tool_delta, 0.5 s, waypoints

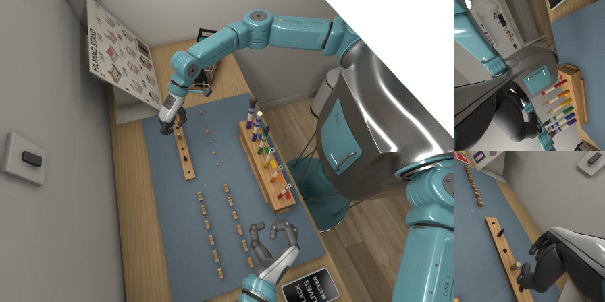R -177 637 408, 1 100 -6, -67 -4 -74, 12, tips 18 28 106, 18 66 108, 6 43 74. L 98 513 82, -17 31 94, -98 0 -17, 12, tips 17 -28 107, 18 -66 107, 6 -43 74. Base. Camera 717, 0 89 45, 100 0 0

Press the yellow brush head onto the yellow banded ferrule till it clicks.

R502500539500500500497t500503500i500497500m500500500 L500500500500500500499t500500499i500500500m500500500 B500500500
